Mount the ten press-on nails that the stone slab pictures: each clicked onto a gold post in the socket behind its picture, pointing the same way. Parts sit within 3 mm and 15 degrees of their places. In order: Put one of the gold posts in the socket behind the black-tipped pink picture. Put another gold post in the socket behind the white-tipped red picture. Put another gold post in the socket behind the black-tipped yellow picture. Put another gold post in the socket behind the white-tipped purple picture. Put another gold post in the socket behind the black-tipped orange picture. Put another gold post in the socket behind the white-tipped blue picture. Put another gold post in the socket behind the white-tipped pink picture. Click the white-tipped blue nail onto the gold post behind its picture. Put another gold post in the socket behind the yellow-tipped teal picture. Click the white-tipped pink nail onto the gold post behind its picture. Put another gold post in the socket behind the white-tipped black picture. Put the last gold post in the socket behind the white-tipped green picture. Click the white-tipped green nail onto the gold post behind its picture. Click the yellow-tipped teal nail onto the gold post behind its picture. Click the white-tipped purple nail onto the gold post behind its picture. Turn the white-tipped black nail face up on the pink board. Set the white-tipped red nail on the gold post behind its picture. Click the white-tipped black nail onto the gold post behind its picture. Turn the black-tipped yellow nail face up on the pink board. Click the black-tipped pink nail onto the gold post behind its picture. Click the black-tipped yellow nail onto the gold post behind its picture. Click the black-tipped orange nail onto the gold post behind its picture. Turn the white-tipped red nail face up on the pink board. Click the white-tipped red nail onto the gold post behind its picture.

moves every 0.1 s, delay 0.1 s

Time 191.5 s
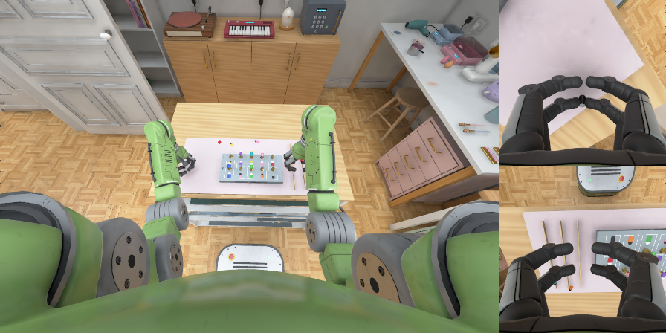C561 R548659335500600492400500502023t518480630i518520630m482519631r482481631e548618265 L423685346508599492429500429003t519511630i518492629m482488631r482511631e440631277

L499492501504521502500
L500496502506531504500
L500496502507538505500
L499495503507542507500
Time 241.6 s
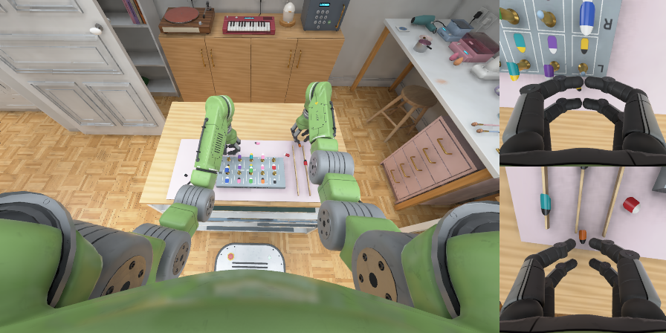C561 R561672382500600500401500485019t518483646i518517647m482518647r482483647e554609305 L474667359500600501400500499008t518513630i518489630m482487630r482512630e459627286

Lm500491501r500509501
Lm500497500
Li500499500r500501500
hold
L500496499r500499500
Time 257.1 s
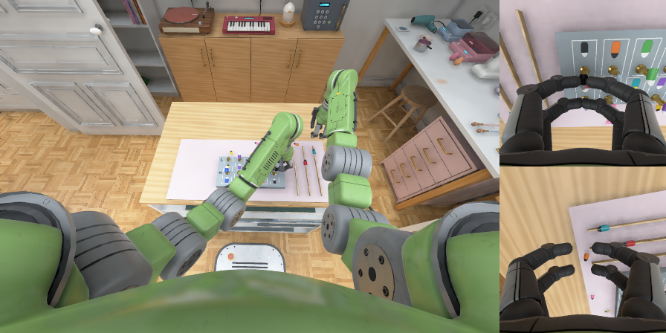C561 R574659380497600500485500401025t519479631i518520630m482520630r482480630e560601303 L527667340500600500400500507006t518512630i518489631m482494630r482505630e480626282

hold
Le497486497
Le497486497
Le497486497
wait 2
L498501499500498500500
L497503500500496500500
L497505500
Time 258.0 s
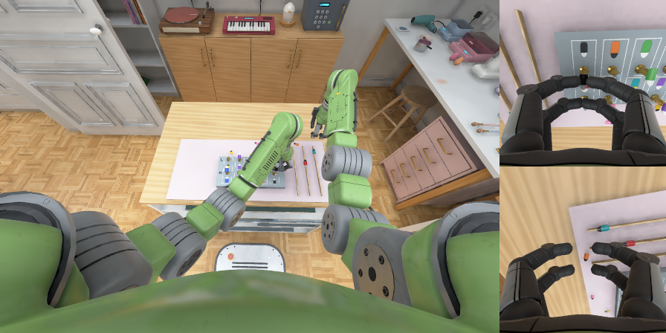C561 R574659380497600500485500401025t519479631i518520630m482520630r482480630e560601303 L526667340500600500400500506006t518512630i518489631m482494630r482505630e480626282

L498506499
L499507499
L499506499
Li500506496
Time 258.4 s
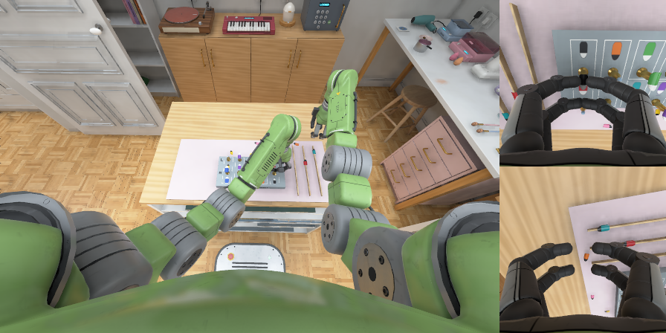C561 R574659380497600500485500401025t519479631i518520630m482520630r482480630e560601303 L526670340500600500400500504006t518512630i518490631m482494630r482505630e480627281

L499502498
hold
hold
hold
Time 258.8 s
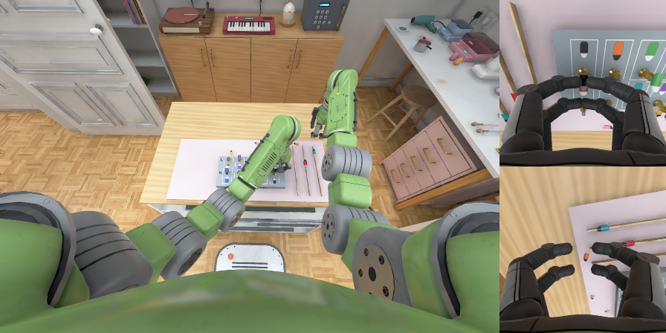C561 R574659380497600501485500401025t519479631i518520630m482520630r482480630e560601304 L526670340500600500400500504004t518511629i518491629m482494630r482505630e480627282

Li500504499
Lt500497499
L498503499
L498504499
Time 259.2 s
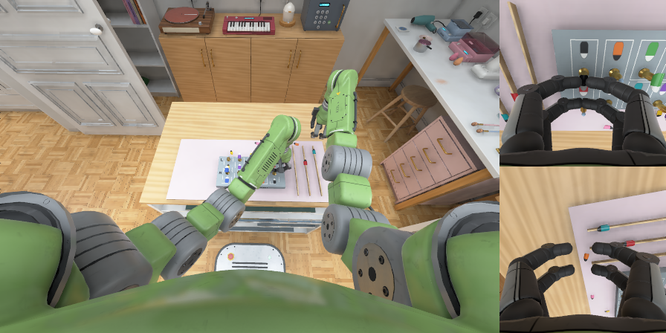C561 R574659380497600501485500401025t519479631i518520630m482520630r482480630e560601304 L526670340500600500400500504004t518511629i518491629m482494630r482505630e480627282

L498505499
L499506499
hold
L498505498
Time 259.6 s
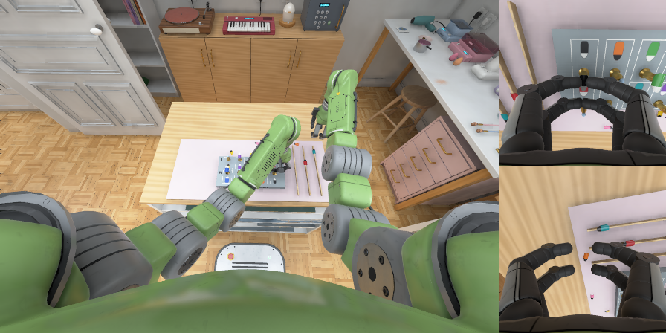C561 R574659380497600501485500401025t519479631i518520630m482520630r482480630e560602304 L527671341500600500400500504005t518511629i518491628m482494630r482505630e480627282

hold
hold
L499501498
L499498498501500500500i500503500m500504498r500496498
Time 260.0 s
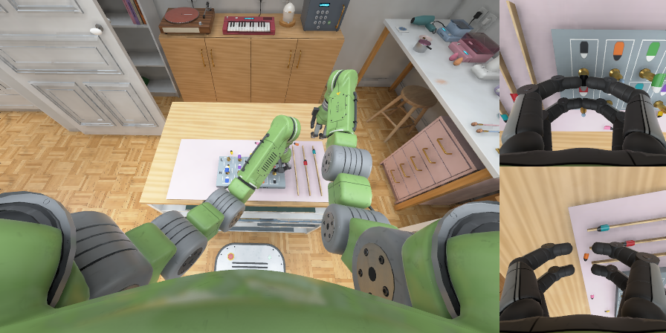C561 R574659380497600501485500401025t519479631i518520630m482520630r482480630e560601304 L526671341500600500400500504005t518511629i518491628m482494630r482505630e480627282

L499498499t500499500i500501500m500502500r500499500
Lt500501499i500500499m500499500r500501500
Lt500502499i500499499
Lt500503499i500498499m500498499r500502499
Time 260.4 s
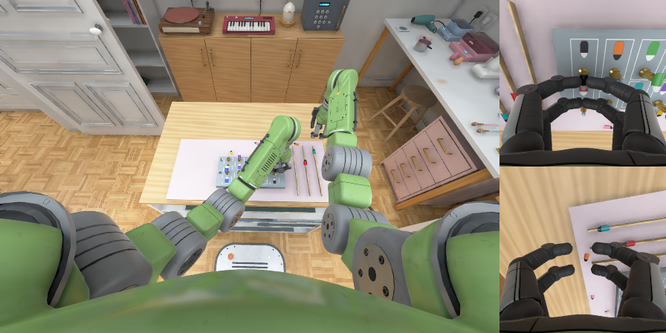C561 R574659380497600500485500401025t519479631i518520630m482520630r482480630e560601303 L526670340500600501400500504006t518512629i518490629m482493631r482507631e479628281

Lt500503500i500497500m500497500r500502500
Lt500506501i500494501m500493500r500507500
Lt500504501i500493501m500491500r500510500
Lt500502501i500494501
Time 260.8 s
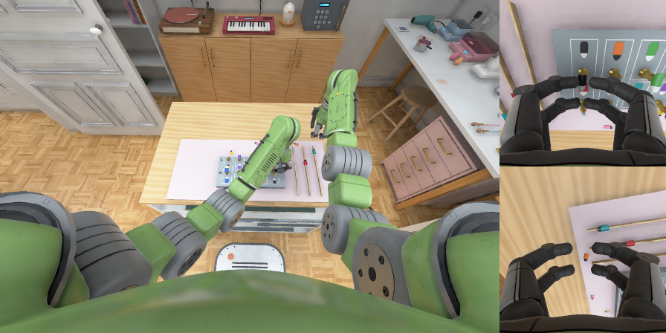C561 R574659380497600500485500401025t519479631i518520630m482520630r482480630e560601303 L526670340500600501400500504015t518517629i518486629m482488630r482511630e479628281

Lt500500501i500497501
Lt500500501m500498500
hold
hold
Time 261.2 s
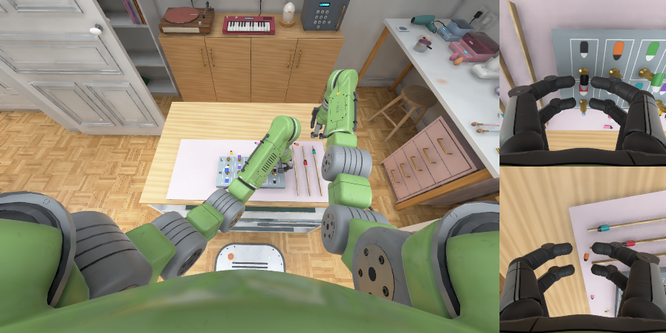C561 R574659380497600500485500401025t519479631i518520630m482520630r482480630e560601303 L526670340500600501400500504020t518518630i518482630m482482630r482518630e479628281

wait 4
L499498499
L499495499
L499491499
L498488499500501500500
L494491501500507500500
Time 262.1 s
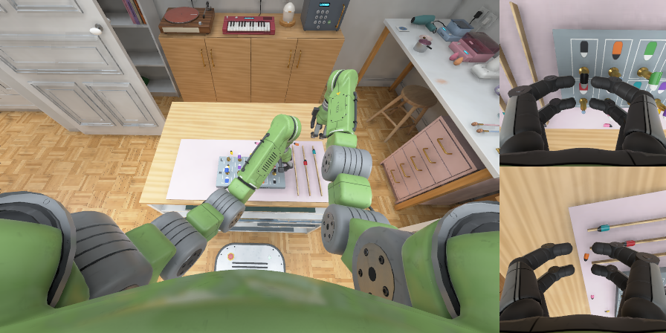C561 R574659380497600500485500401025t519479631i518520630m482520630r482480630e560601303 L526668340500600501400500504020t518518630i518482630m482482630r482518630e480627282

R498499497500501500500t500501500 L490495504500514500500
R495498492500506500500i500499500r500501500 L482498510501526501500
R490498483499513500500 L475499514502537501500
R483498469498525499500 L471500516502544502500
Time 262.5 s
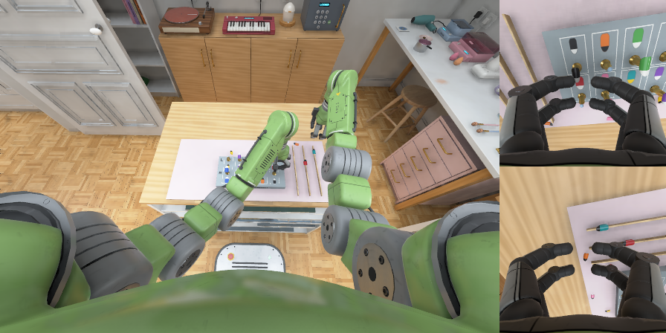C561 R573659378497600501479500402024t519480631i518520630m482520630r482480630e559604300 L521666343500600502405499530020t518518630i518482630m482482630r482518630e477626282

R476498457497535499500 L470499517502546502500
R472498448496542499500 L470499517501547502500
R471498445496544498500 L470499517501547503500
R470498445495545498500 L471499517502547503500
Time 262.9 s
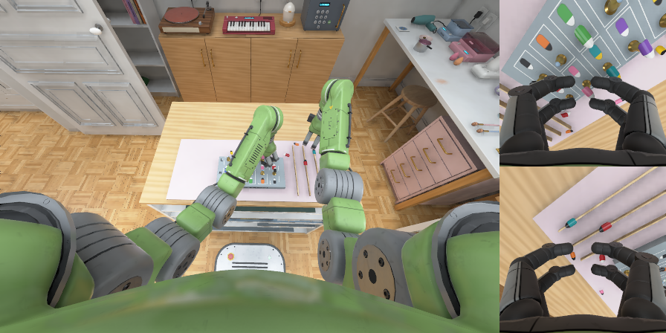C561 R565658363498600499441498419023t519480631i518519630m482520630r482480630e555611289 L511667350499600504436497577020t518518630i518482630m482482630r482518630e473625284

R469498446495546498500e487504457 L471499517502547503500e494499503
R470498448496544497500 L470500517502547503500
R473499450496541497500 L470499518502547504500
R479499461497531498500e494496469 L470500517501547504500e494499503
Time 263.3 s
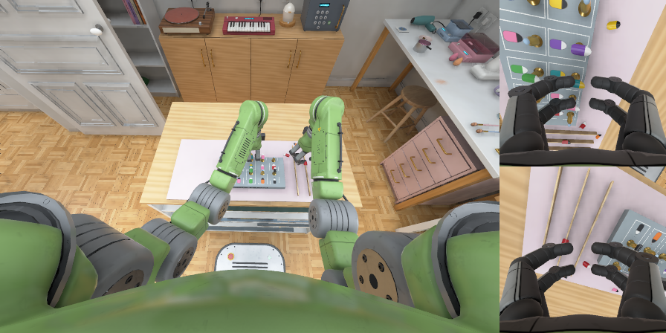C561 R552658339500600495403499476023t519480631i518519630m482520630r482480630e549617266 L498667359499600507505493600020t518518630i518482630m482482630r482518630e468625287

R486499475497521499500 L471499517501546505500
R493500488498510499500 L471499518501547505500
R498501496499504500500 L471501518501547505500
L471509517501545505500
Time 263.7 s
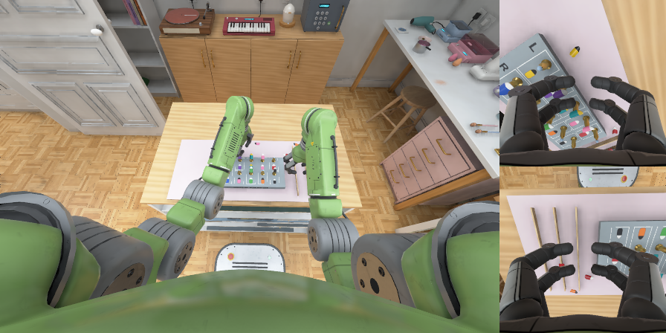C561 R547658331500600493400500502023t519480631i518519630m482520630r482480630e548615260 L486668366497600509566495575020t518518630i518482630m482482630r482518630e464624290

L473518515501542505500
R499499498 L479519512501533504500
L487515507501522502500
L494508503501511501500
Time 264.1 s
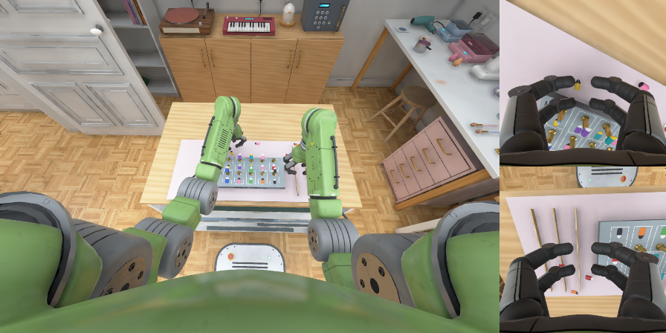C561 R547658330500600492400500503023t519480631i518519630m482520630r482480630e548615260 L476674372497599511595500532020t518518630i518482630m482482630r482518630e460624291

L498503500
hold
L500499498500500500500
hold
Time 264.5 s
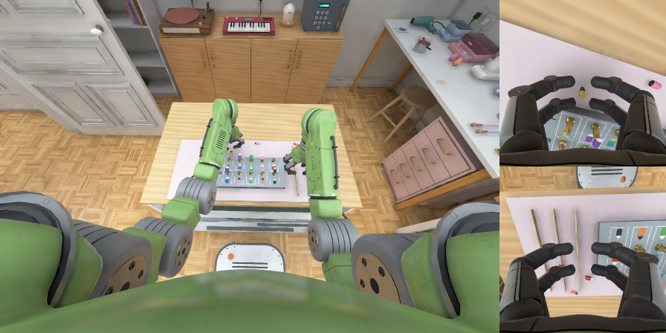C561 R547658330500600492400500502023t519480631i518519630m482520630r482480630e548615260 L475676373497599511597500525020t518518630i518482630m482482630r482518630e460624291

hold
hold
L500513499
L500525499500501500500
L500524499
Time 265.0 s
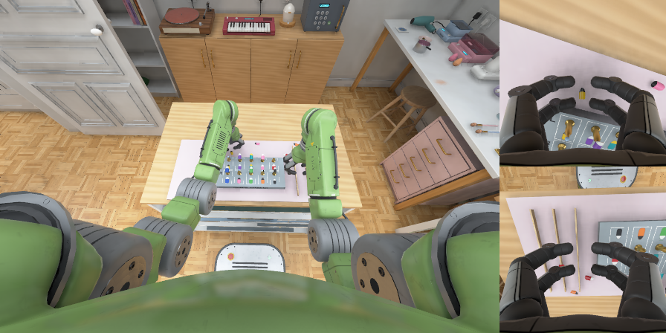C561 R547658330500600492400500502023t519480631i518519630m482520630r482480630e548615260 L475681373497599511597500525020t518518630i518482630m482482630r482518630e460625291

L500512499
L499504499
hold
hold
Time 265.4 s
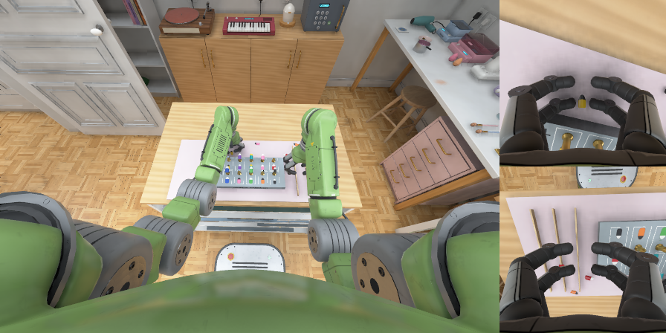C561 R547658330500600492400500502023t519480631i518519630m482520630r482480630e548615260 L475684373497599511597500524020t518518630i518482630m482482630r482518630e460626291

Lm500499501r500500501
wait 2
L500499498
L500497499t500497500i500502500m500502501r500498501
Lt500495500i500505500m500505500r500495500
Lm500505500r500495500
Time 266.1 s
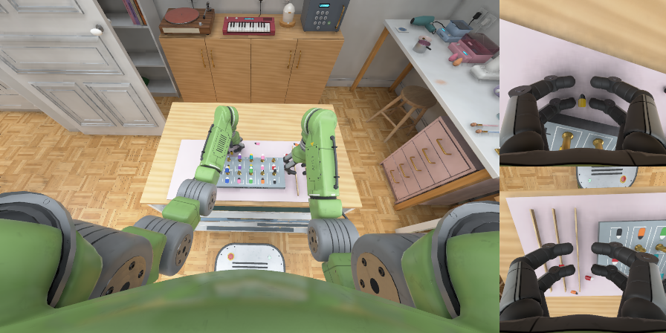C561 R547658330500600492400500502023t519480631i518519630m482520630r482480630e548615260 L475683373497599511597500525016t518515630i518483630m482484631r482516631e460626291

Lt500496500i500505500m500505500r500495500
Lt500497500i500505500m500505500r500495500
Lt500497500
L499499499t500501500i500501500m500502499r500498499
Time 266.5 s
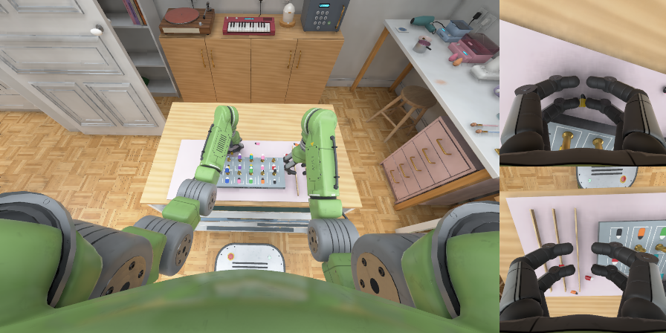C561 R547658330500600492400500502023t519480631i518519630m482520630r482480630e548615260 L475683373497599511597500525006t518511631i518489630m482489631r482511631e460626291

Lt500501499i500501499m500503498r500497498
hold
Li500501499
hold
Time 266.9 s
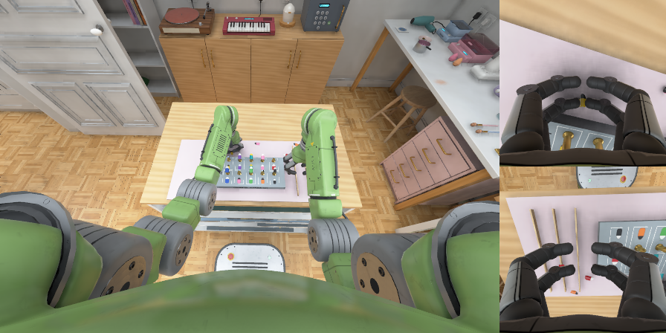C561 R547658330500600492400500502023t519480631i518519630m482520630r482480630e548615260 L475683373497599511597500525006t518512630i518490629m482489630r482511631e460626291

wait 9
L500497499
L500493499
L500484499
L500474499
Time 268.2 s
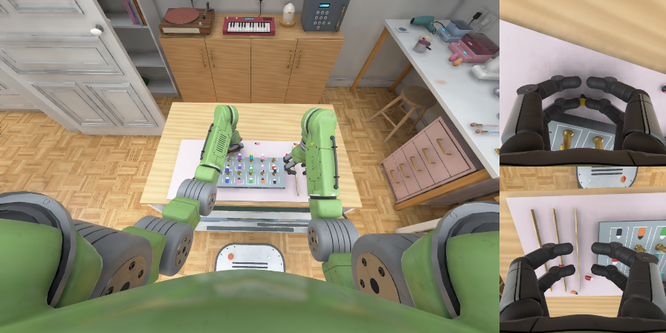C561 R547658330500600492400500502023t519480631i518519630m482520630r482480630e548615260 L475682373497599511597500524006t518512630i518490629m482489630r482511631e460625290

L500462499
L500456499
L499458499
L498467498500499501500
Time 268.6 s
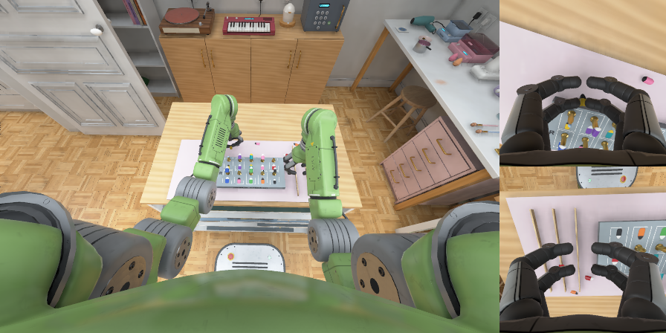C561 R547658330500600492400500502023t519480631i518519630m482520630r482480630e548615260 L475667373497599512597500524006t518512630i518490629m482489630r482511631e460621292

L488482491502496502500
L477494483504492504500
L464502474506488507500
L456503469508486508500
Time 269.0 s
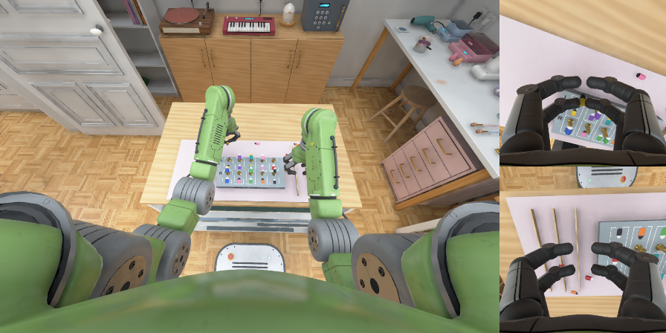C561 R547658330500600492400500502023t519480631i518519630m482520630r482480630e548615260 L469660369493598516595502532006t518512630i518490629m482489630r482511631e458623285

L452504467510485508500
L451504467511485508500
L451504467511484508500
L452504467511484508500
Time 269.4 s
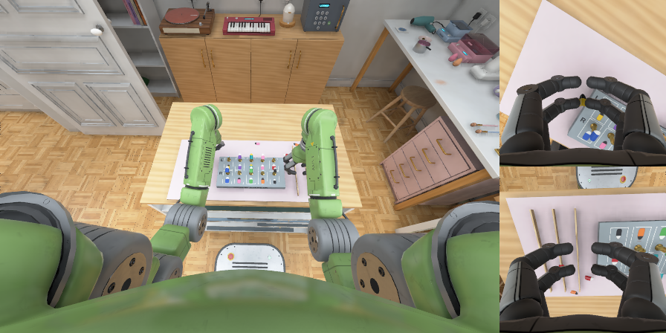C561 R547658330500600492400500502023t519480631i518519630m482520630r482480630e548615260 L449661356478594527586505551006t518512630i518490629m482489630r482511631e452632266

L452505467512485507500
L452505467512486507500
L459504471511488506500
L468503477510490505500
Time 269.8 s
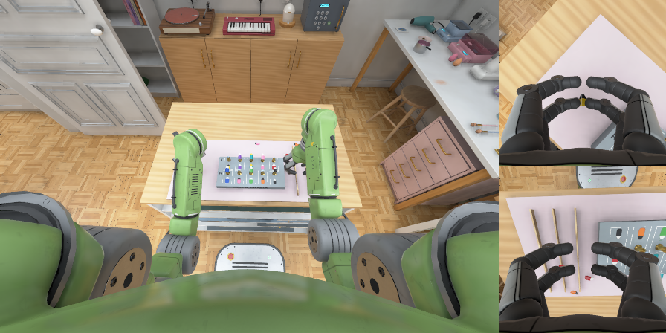C561 R547658330500600492400500502023t519480631i518519630m482520630r482480630e548615260 L432663345466587535575503567006t518512630i518490629m482489630r482511631e450636252

L483505487511494509500
L495508493514498515500
L502512496519500521500
L503514496523500525500
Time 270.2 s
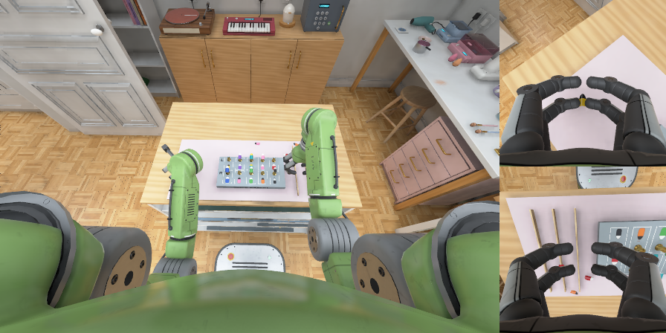C561 R547658331500600492400500502023t519480631i518519630m482520630r482480630e548615261 L423665339452575545568500573006t518512630i518490629m482489630r482511631e449639238

L504515496525500527500
L504514497525501527500
L504513498523501524500
L503512499518501519500
